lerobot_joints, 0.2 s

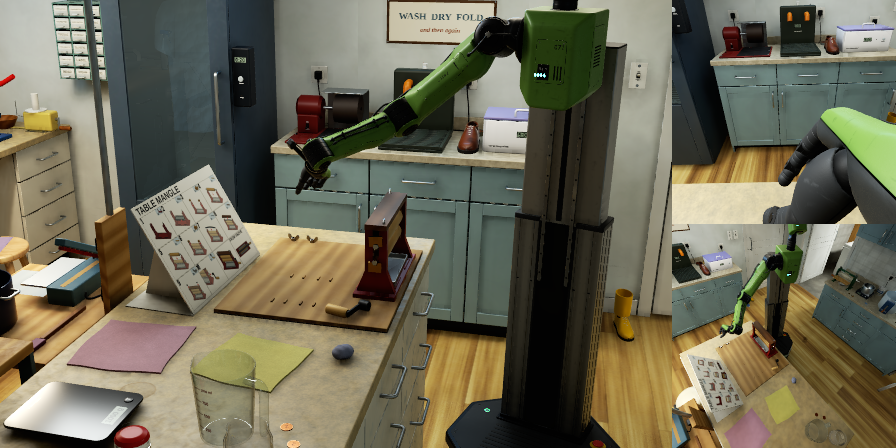R joints 12 45 60 -108 165, 292 -655 183, -2 -58 -82, -100 -3 5, 13, tips 15 27 125, 15 66 125, 6 44 75, -10 40 66. Torso joints 942. Base. Camera 2154 666 889, -79 -51 -34, -54 84 -1
{"j1.pos": 12.0, "j2.pos": 45.0, "j3.pos": 60.4, "j4.pos": -107.7, "j5.pos": 165.3, "grip.pos": 13, "thumb_x.pos": 15.4, "thumb_y.pos": 27.1, "thumb_z.pos": 124.8, "index_x.pos": 15.1, "index_y.pos": 66.2, "index_z.pos": 125.1, "middle_x.pos": 6.4, "middle_y.pos": 43.5, "middle_z.pos": 74.6, "ring_x.pos": -9.8, "ring_y.pos": 40.4, "ring_z.pos": 66.1, "t1.pos": 941.5, "forward.pos": 0.0, "left.pos": 0.0, "turn_left.pos": 0.0}

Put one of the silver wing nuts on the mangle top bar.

{"j1.pos": 12.0, "j2.pos": 45.2, "j3.pos": 60.8, "j4.pos": -108.2, "j5.pos": 165.1, "grip.pos": 13, "thumb_x.pos": 15.5, "thumb_y.pos": 27.0, "thumb_z.pos": 124.8, "index_x.pos": 15.5, "index_y.pos": 66.6, "index_z.pos": 125.7, "middle_x.pos": 6.3, "middle_y.pos": 43.4, "middle_z.pos": 74.8, "ring_x.pos": -9.8, "ring_y.pos": 40.4, "ring_z.pos": 66.4, "t1.pos": 927.5, "forward.pos": 0.0, "left.pos": 0.0, "turn_left.pos": 0.0}
